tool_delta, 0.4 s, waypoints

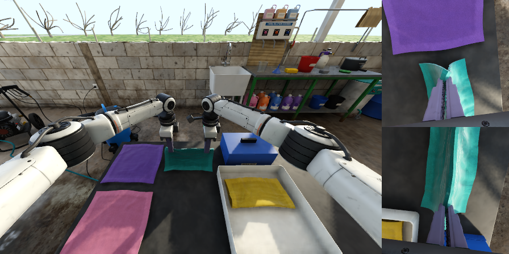R 79 479 441, 0 100 0, 2 0 100, 5. L -100 479 444, -1 100 0, 2 0 100, 5. Base. Head 0 37. Camera 574, 0 61 80, 100 0 0

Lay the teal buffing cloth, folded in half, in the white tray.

R499473424500500500497 L500473423500500500498 B500500500
